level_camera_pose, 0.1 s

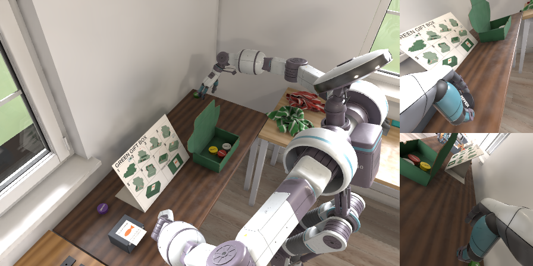R 67 1240 1665, -10 98 14, -76 1 -65, 70, tips 21 13 153, 30 103 154, 6 103 154. L -112 1319 739, 12 99 4, 33 0 -94, 43, tips 21 -25 153, 30 -88 155, 5 -90 154. Base. Camera 1361, 1 69 72, 100 -1 0
R517810666490598514424501435070t500500500i500500500m500500500 L472830435512599504533500406043t500500500i500500500m500500500 B500500500

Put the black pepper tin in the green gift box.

R517810666490598514424501435071i500501500 L473819438512599504533500406028t502480496i500514497m500506498
